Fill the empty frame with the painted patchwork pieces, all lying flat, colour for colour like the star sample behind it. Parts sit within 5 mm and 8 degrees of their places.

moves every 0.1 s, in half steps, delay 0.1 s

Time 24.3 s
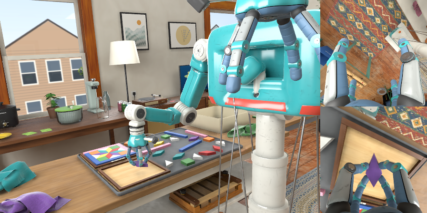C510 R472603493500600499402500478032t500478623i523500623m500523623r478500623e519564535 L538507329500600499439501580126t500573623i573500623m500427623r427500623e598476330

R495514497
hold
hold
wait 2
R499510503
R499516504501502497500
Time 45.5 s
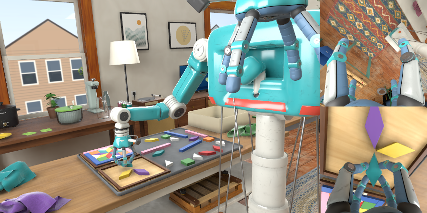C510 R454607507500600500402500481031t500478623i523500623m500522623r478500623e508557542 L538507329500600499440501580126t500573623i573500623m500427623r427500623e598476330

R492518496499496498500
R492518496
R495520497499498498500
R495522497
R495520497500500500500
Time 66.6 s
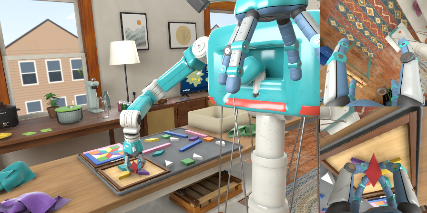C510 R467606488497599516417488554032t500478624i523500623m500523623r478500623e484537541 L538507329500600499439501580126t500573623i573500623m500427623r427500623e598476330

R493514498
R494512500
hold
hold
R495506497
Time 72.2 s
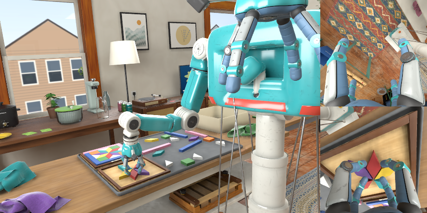C510 R466607489497599516417488554045t500471624i529500624m500529623r471500623e519567517 L538507329500600499440501580126t500573623i573500623m500427623r427500623e598476330

R517498547497524499500
R525500568494534500500
R531502587492542500500
R537504599492546500500
R541506605491550499500
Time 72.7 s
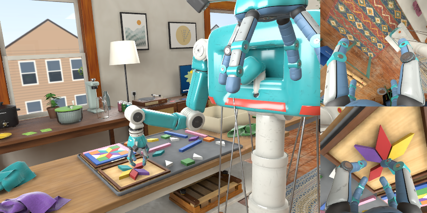C510 R472604504500599513433491573045t500471624i529500624m500529623r471500623e528569524 L538507329500600499440501580126t500573623i573500623m500427623r427500623e598476330

R542508606492552500500
R542508606492552502500
R542506606492550502500
R537510599492546502500
R534514588495542504500
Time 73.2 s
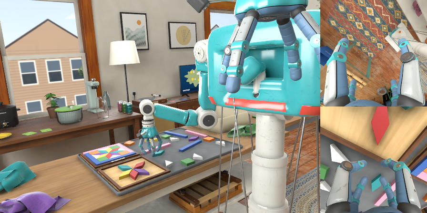C510 R484604533502600504474497597045t500471624i529500624m500529623r471500623e546569532 L538507329500600499440501580126t500573623i573500623m500427623r427500623e598476330

R527518567497532503500
R516520545496522501500
R507520523498512501500
R500514508500506500500
hold
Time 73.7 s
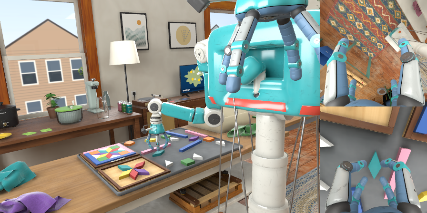C510 R491607549500600500501500600045t500471624i529500624m500529623r471500623e555568535 L538507329500600499440501580126t500573623i573500623m500427623r427500623e598476330

hold
R497518499497504499500
R498530501497506499500
R497532499500506500500
R497528497500502500500
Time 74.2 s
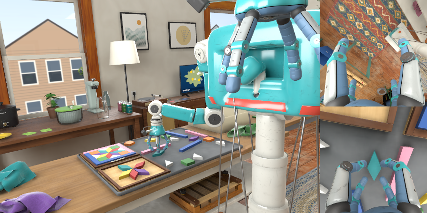C510 R491610550500600500504500600045t500471624i529500624m500529623r471500623e555568534 L538507329500600499440501580126t500573623i573500623m500427623r427500623e598476330

R497522497
R497516499
hold
hold
R497506497
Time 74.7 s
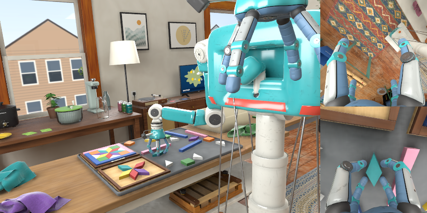C510 R491614550500600500505500600045t500471624i529500624m500529623r471500623e556568533 L538507329500600499440501580126t500573623i573500623m500427623r427500623e598476330

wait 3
Rt500506499i494500499m500495500r505500500
R497506499
Rt500506500i494500500m500495500r505500500
Rt500505500i495500500m500495500r505500500
Rt500499500i500500501m500495500r505500500
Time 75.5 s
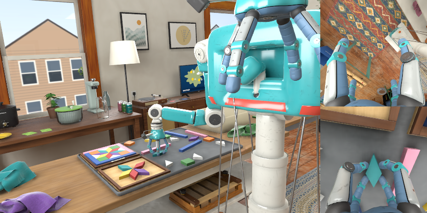C510 R491614550500600500505500600035t500477623i524500624m500525623r476500623e555568533 L538507329500600499440501580126t500573623i573500623m500427623r427500623e598476330

R497504499t500502499i497500499m500497499r503500499
R497498499t500506498i491500497m500492497r507500497
R497492499t500510496i486500494m500488494r512500494
R497480499t500510496i486500494m500487494r513500494e540488521
R497470497
R493470485498504501500r512500495
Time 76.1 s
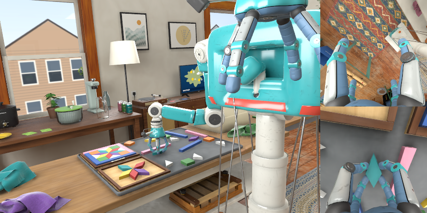C510 R491611550500600500505500600032t500478623i523500623m500523623r477500623e555568534 L538507329500600499440501580126t500573623i573500623m500427623r427500623e598476330

R488474468498510501500
R481482445497518503500
R474490424495524506500
R471498408494528506500
R468502399494532508500
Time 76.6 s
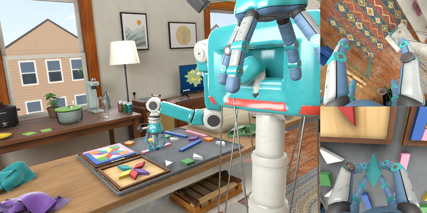C510 R488604539497600498517502598032t500478623i522500623m500523623r477500623e552570527 L538507329500600499440501580126t500573623i573500623m500427623r427500623e598476330

R467506395494534508500
R467506395495534510500e536494434
R470508405497532509500e541494462
R472512417496526508500e541494489
R478518438495520506500e540496508
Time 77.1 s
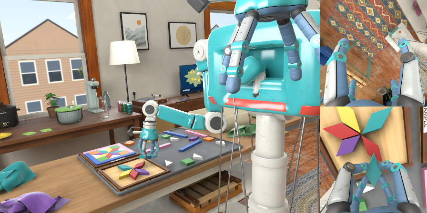C510 R480603513487599497546509588032t500478623i522500623m500523623r477500623e550570507 L538507329500600499439501580126t500573623i573500623m500427623r427500623e598476330

R485522459497514503500e544498520
R492520480e546498527
R496518493e547498531
R497514499500500500500e548498527
R497510499e548498521
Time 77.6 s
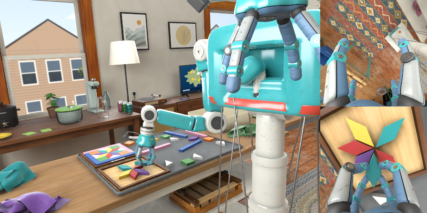C510 R476607503483599496555512583032t500478623i522500623m500523623r477500623e549570508 L538507329500600499440501580126t500573623i573500623m500427623r427500623e598476330

hold
hold
R496510499
R496512501499498503500
R496516499
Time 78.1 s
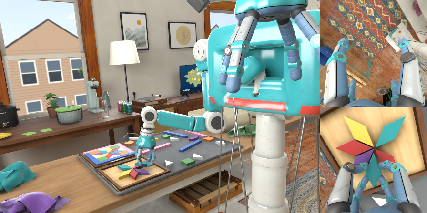C510 R476608503483598497554512583032t500478623i522500623m500523623r477500623e549570509 L538507329500600499440501580126t500573623i573500623m500427623r427500623e598476330

R496516499
R493514498500500500500
R491512497
R491510497
hold
